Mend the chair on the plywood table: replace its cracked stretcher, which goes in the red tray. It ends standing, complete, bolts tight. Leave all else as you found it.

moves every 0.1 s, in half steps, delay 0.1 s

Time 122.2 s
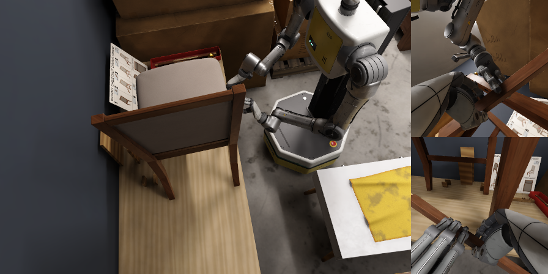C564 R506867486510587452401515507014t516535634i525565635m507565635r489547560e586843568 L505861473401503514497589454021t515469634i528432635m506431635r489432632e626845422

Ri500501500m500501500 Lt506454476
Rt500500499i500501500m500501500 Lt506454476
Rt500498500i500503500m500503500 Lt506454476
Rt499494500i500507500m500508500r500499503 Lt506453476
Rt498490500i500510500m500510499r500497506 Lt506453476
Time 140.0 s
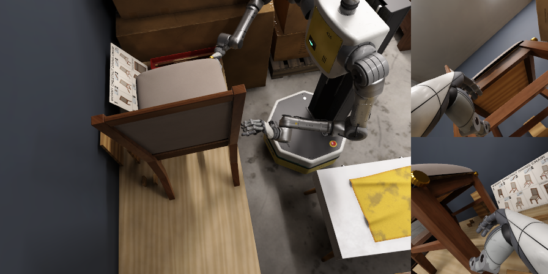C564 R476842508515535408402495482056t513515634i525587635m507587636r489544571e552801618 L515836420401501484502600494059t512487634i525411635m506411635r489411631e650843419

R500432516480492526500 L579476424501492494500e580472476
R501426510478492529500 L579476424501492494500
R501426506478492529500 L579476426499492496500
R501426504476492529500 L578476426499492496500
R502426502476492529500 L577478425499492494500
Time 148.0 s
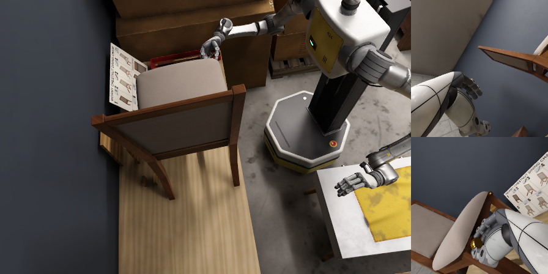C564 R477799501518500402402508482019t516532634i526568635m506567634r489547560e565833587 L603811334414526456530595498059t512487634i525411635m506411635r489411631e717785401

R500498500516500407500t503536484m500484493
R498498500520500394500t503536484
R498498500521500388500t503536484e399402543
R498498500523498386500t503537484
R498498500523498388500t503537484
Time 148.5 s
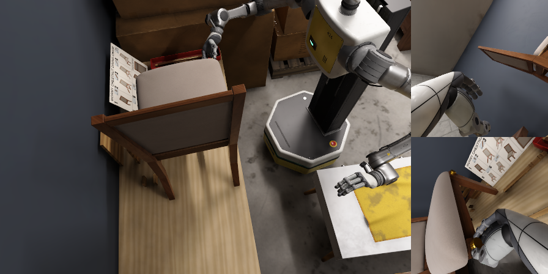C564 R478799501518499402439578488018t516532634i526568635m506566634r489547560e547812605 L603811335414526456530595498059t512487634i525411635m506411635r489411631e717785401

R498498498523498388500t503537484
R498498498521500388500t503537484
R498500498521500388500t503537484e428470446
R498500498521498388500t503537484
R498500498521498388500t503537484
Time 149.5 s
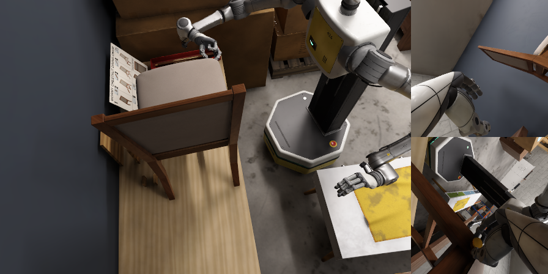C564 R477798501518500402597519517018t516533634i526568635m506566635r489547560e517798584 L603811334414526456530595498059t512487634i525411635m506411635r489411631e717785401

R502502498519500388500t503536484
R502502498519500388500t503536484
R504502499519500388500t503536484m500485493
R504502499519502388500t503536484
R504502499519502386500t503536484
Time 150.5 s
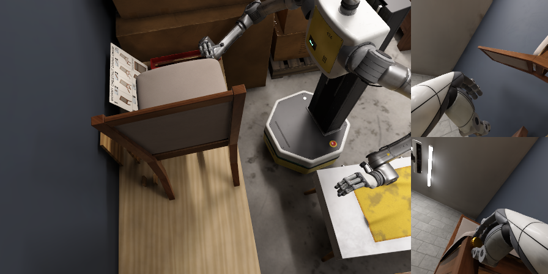C564 R477799501518500402472404494018t516533634i527568635m507566635r489547560e543816597 L603811335414526456530595498059t512487634i525411635m506411635r489411631e717785401

R504498501519502388500t503536484
R504498501519502388500t503536484
R502498500521500386500t503536484
R502496500521500388500t503536484
R502496500521500388500t503536484m499486494
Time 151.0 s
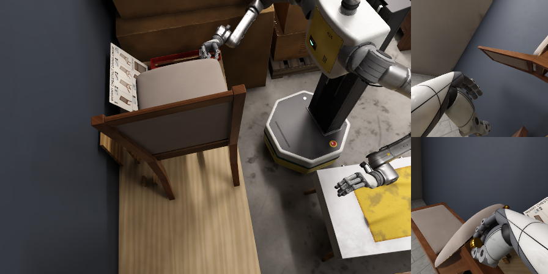C564 R477799501519500402405475482018t516532634i527567635m507566635r489547560e553805615 L603811335414526456530595498059t512487634i525411635m506411635r489411631e717785401

R500496498520500392500t503536484
R500496498519500406500t503536484
R500498498516500423500t503536484e430342513
R498498498515500435500t503536484
R496498499514500439500t503536484e442362484
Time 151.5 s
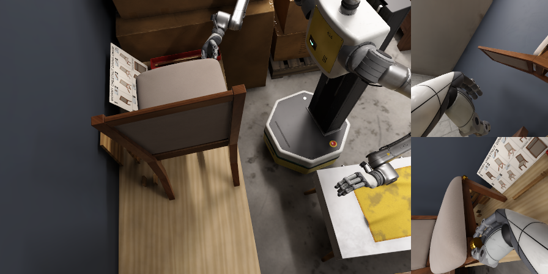C564 R478799501518498402422561485018t516532634i527567635m507566635r489547560e540771625 L603811335414526456530595498059t512487634i525411635m506411635r489411631e717785401

R496498499514500439500t503537484e458416480
R496498499514498439500t503537484e474476484
R496498499512498439500t503536484
R496498497514498425500t503536484
R496500497519498406500t503536485m500487494
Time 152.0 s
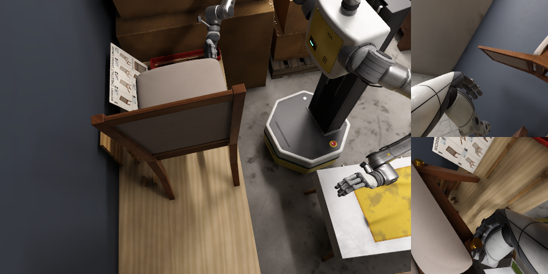C564 R478799501517499402467594494018t516532634i527567635m507565635r489547560e530754621 L603811334414526456530595498059t512487634i525411635m506411635r489411631e717785401

R496500497520498394500t503536484
R496500497519498390500t503536485
R496500497517500403500t503535485m499488494
R496500497514498427500t503535485
R498500498508498457500t503535485
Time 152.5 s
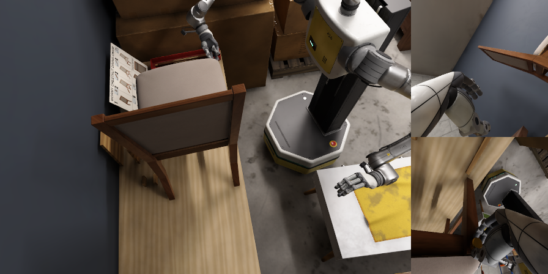C564 R478798501518500402553584509018t516532634i527567635m507566635r489547560e517758609 L603811334414526456530595498059t512487634i525411635m506411635r489411631e717785401

R498500498502500482500t503536485m500487494
Rt503536484
Rt503536484i496480492
Rt502533487i496482493m500488495
Rt501515496i498492498m500495498
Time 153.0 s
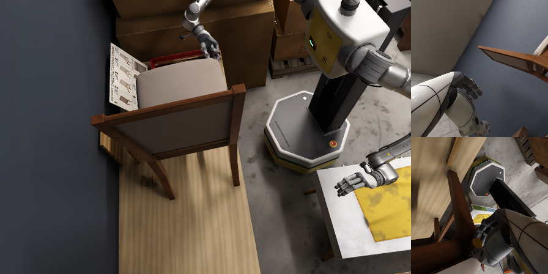C564 R478798501518500402568572513018t516532634i527567635m507566635r489547560e514760605 L603811335414526456530595498059t512487634i525411635m506411635r489411631e717785401

R498502498t500499500i499500500m499500500
Ri500501500m500501500
hold
Rt500501500i500501500m500501500
Rt500499500i500502500m500501500
Rt499496500i500505500m500506500r500499502
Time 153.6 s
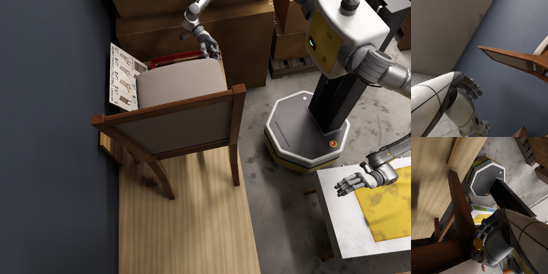C564 R477799500518500402568572513024t515529634i527569635m507569635r489547560e514760605 L603811334414526456530595498059t512487634i525411635m506411635r489411631e717785401

Rt499492499i500509500m500510499r500498505
Rt499491500i499511500m500513499r500499506
R502498502t499492500i499510500m500510500r500499506
Rr500499505
Ri500502500r500498504
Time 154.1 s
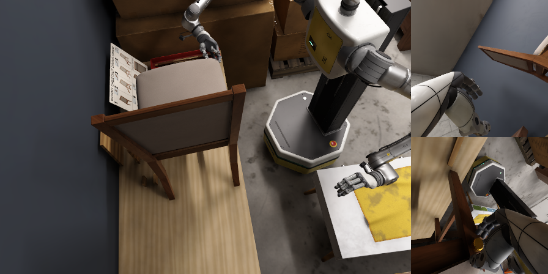C564 R477799500518500402568572513048t513519634i526583635m507583635r489545567e514760605 L603811334414526456530595498059t512487634i525411635m506411635r489411631e717785401

Rr500499503
hold
R501498504r500500501
R501498510
R496498528
R494498548
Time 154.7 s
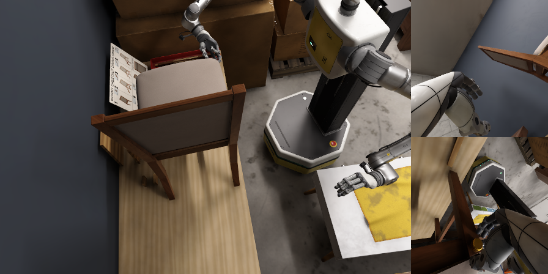C564 R477799501518500402568572512050t513517634i526583635m507584635r489544571e515760605 L603811334414526456530595498059t512487634i525411635m506411635r489411631e717785401

R494498542496500532500
R497500520492500576500
R501498504488498603500
R504496501485496613500
R504498501483496615500
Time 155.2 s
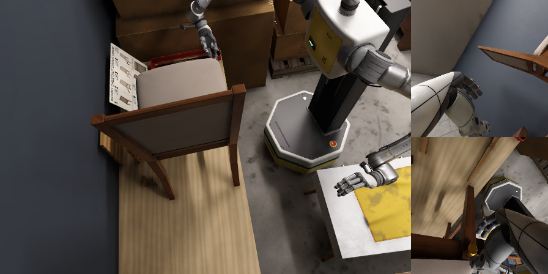C564 R475799508518503402531595508050t513517634i526583635m507584635r489544571e523755615 L603811335414526456530595498059t512487634i525411635m506411635r489411631e717785401

R502498502481498612500
R502496502483498601500
R504496501484498587500
R504496499486498575500e532528518
R506496497486496575500
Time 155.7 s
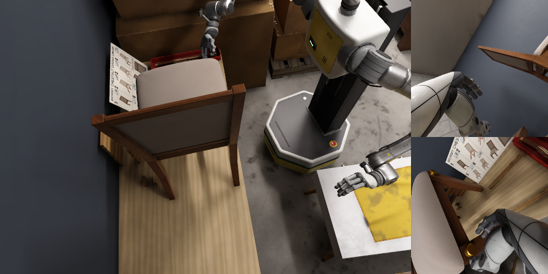C564 R475799509519506402442581494050t513517634i526583635m507584635r489544571e536752626 L603811335414526456530595498059t512487634i525411635m506411635r489411631e717785401

R506496497483496579500
R506498503481496582500
R501500506480496592500
R502500502478496604500
R502502500477494610500
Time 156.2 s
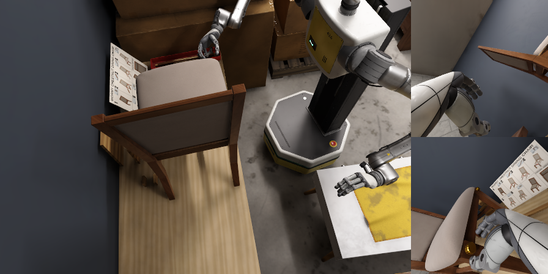C564 R476798508519507402404520483050t513517634i526583635m507584635r489544571e548780627 L603811335414526456530595498059t512487634i525411635m506411635r489411631e717785401

R502502498477494612500
R502500498477492612500
R502502498477492612500
R502500498477490612500
R502500498479490612500
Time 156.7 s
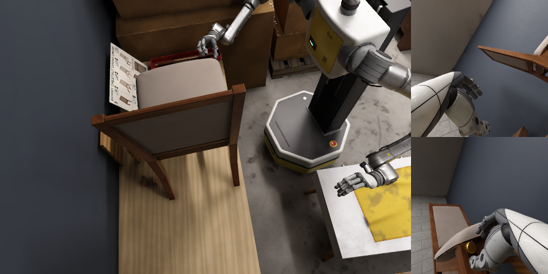C564 R476798509517508402434427483050t513517634i526583635m507584635r489544571e548802615 L603811335414526456530595498059t512487634i525411635m506411635r489411631e717785401

R502500498479490612500
R502500498479490610500
R502498498481488610500
R502498498481488612500
R502498498481488612500
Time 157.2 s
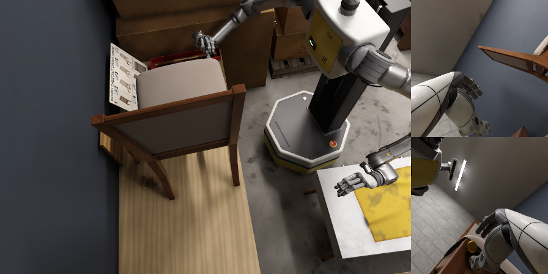C564 R476799509516507402527404498050t513517634i526583635m507584635r489544571e531807596 L603811334414527456530595498059t512487634i525411635m506411635r489411631e717785401

R502498498481488612500
R500496500481490610500
R500496500481490612500
R502498500483490613500
R502496502483490613500
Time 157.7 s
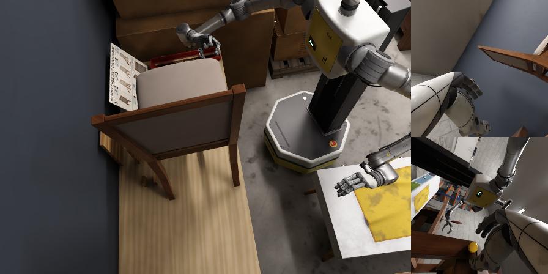C564 R476799508517505402595473515050t513517634i526583635m507584635r489544571e518798587 L603811334414526456530595498059t512487634i525411635m506411635r489411631e717785401

R502496502481492610500
R502498502481492610500
R502498502481492610500
R502498502481494610500
R502498502481494610500
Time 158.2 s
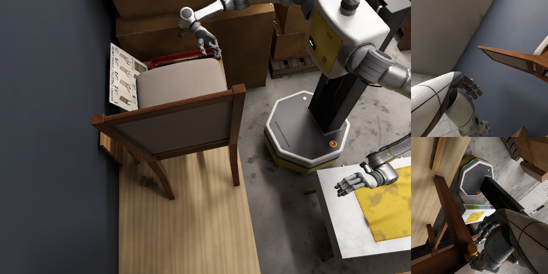C564 R476799508518505402571568517050t513517634i526583635m507584635r489544571e520791597 L603811334414526456530595498059t512487634i525411635m506411635r489411631e717785401

R502498502479494610500
R502498502479496610500
R502498502477496610500
R504498503477496612500
R504498501477496612500
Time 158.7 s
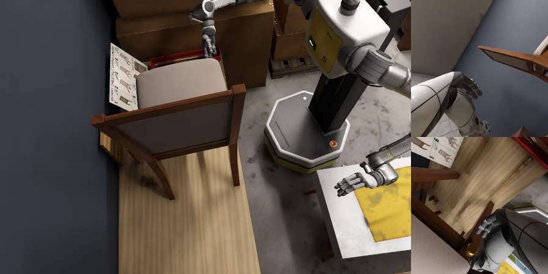C564 R476799508519505402480598501050t513517634i526583635m507584635r489544571e536795610 L603811335414526456530595498059t512487634i525411635m506411635r489411631e717785401

R504498501475498610500
R502498500474498607500e601628437
R502500500472500607500
R502502500472500603500
R502502502479502570500
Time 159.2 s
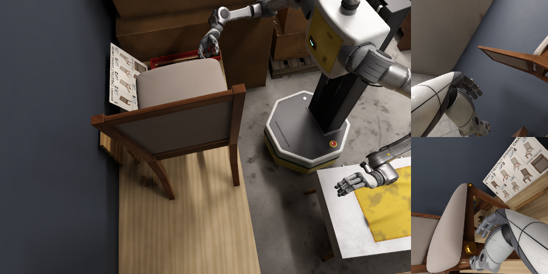C564 R476798508519503402408534483050t513517634i526583635m507584635r489544571e559822601 L603811335414526456530595498059t512487634i525411635m506411635r489411631e717785401

R500502500488502529500
hold
hold
R504500486t500501500i500499500m500499500
R508500473t501504500i500496500m500496500
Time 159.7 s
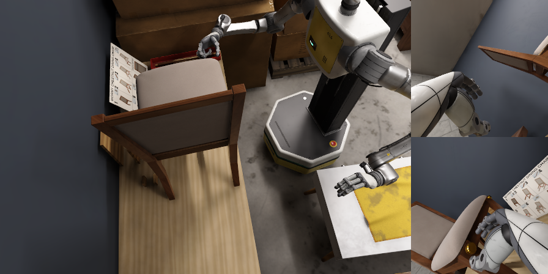C564 R476799508518501402402502482050t513517634i526583635m507584635r489544571e566832588 L603811334414526456530595498059t512487634i525411635m506411635r489411631e717785401

R508498469498500500500t501508500i500492500m500492500
R507498475t502510500i500490500m500490500
R505498480498500498500t502510500i500489500m500489500
R504498488t502510500i500489500m500489500
Rt501509500i500495500m500495500
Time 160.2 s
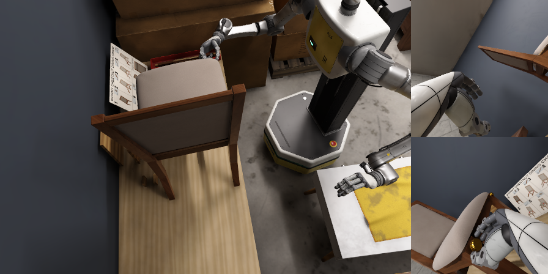C564 R477799501518499402402503482029t515528634i526572635m507573635r489544571e566834586 L603811334414526456530595498059t512487634i525411635m506411635r489411631e717785401

Rt500497500i500499500
Rt501512496i498493497m500494497r500500499
R502498498t503527490i497485495m499487494r500500497
Rt504537484i497480492m499482491
Rt504536485i497481493m499483492r500500497
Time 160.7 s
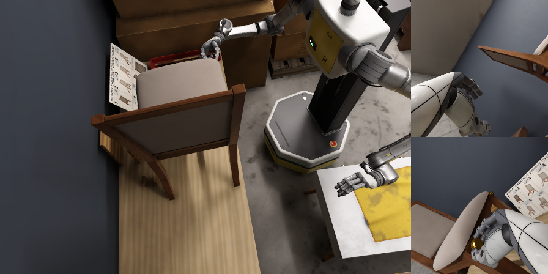C564 R477799501518499402402503482020t515532634i525568635m506567635r489544569e566834585 L603811334414526456530595498059t512487634i525411635m506411635r489411631e717785401

Rt504536484i497480492m499483492r500500497
Rt504536484r500500497
Rt504536484r500500497
R500500502500500498500t504535485i496480493r500501497
R500500502502500482500t503535485r500501497
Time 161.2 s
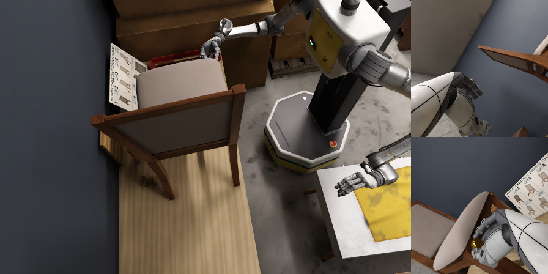C564 R478799501518499402402503482018t516533633i527567635m505567634r489544565e566834585 L603811334414526456530595498059t512487634i525411635m506411635r489411631e717785401

R500500500507500461500t503535485r500501497
R500500500513498431500t503536484e447432582
R500500500516498407500t503536484r500501498
R500500500520498394500t503535484i496480492
R502500500521498388500t503536484r499502499
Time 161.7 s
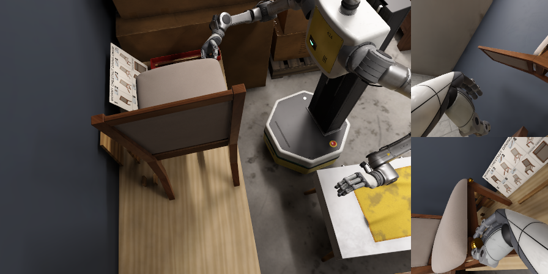C564 R477799501518498402419556484018t516532633i526567635m505566634r489545561e556821600 L603811335414526456530595498059t512487634i525411635m506411635r489411631e717785401

R500500500523498388500t503536484m501484493
R502500500523498388500t503536484e406428492
R502500500521498388500t503536484
R502500500521496388500t503536484
R502498500521496388500t503536484
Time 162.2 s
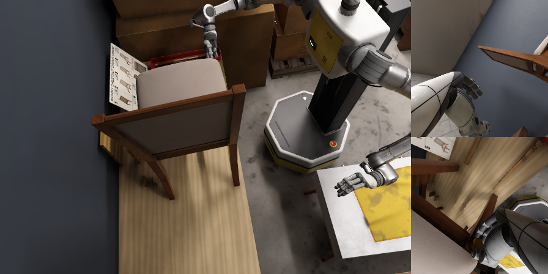C564 R477799501517498401506600499018t516532634i526566635m506566635r488547560e533801604 L603811334414526456530595498059t512487634i525411635m506411635r489411631e717785401

R502498500519496390500t502537484
R502498500519498390500t502536484
R502498500519498388500t502536484
R502498498519498388500t502536485
R502498498517498389500t502536485
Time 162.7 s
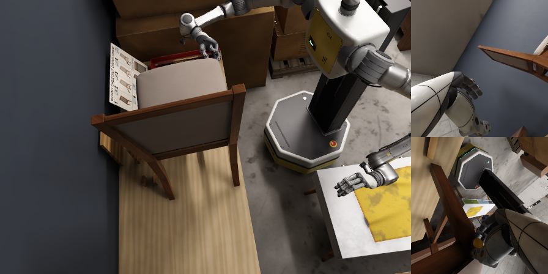C564 R477799501518500402587546516018t516532634i526567635m506566635r488547560e518796591 L603812334414527456530595498059t512487634i525411635m506411635r489411631e717785401

R502500500517500389500t502535485i497481493
R502498500517500389500t502535485
R502498500519500388500t501535485
R502500500517500387500t501534486i496482493m500485493
R502500500517500387500t501534486
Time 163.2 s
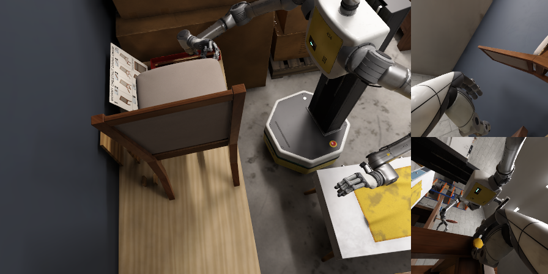C564 R477799501518500402585449516018t516532634i526566635m506566635r488547560e519804581 L603812334414526456530595498059t512487634i525411635m506411635r489411631e717785401

R502500500517500387500t501533486
R502500500517502387500t501533486
R502500500519502388500t501533486
R502500500519502388500t501534486
R502500500519502386500t501535485i497481492
